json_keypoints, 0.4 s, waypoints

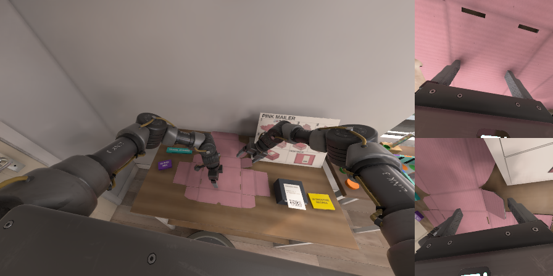R 600 -142 59, -1 37 -93, 3 -93 -37, 100. L 471 17 16, 1 -20 -98, 100 3 0, 99. Base. Camera 123 13 768, 64 11 -76, 17 -99 0
{"right": {"points": [600.2, -186.4, 169.9, 597.9, -86.1, 80.9, 601.1, -197.4, 36.2]}, "left": {"points": [470.4, 41.3, 133.8, 530.8, 18.5, 16.4, 411.5, 15.2, 16.3]}, "base": [0.0, 0.0, 0.000]}

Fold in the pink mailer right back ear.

{"right": {"points": [602.8, -187.8, 168.5, 600.5, -105.3, 72.6, 602.5, -179.3, 42.3]}, "left": {"points": [469.4, 42.3, 121.9, 530.1, 19.2, 4.5, 410.1, 16.1, 4.5]}, "base": [-0.1, 0.0, 0.000]}
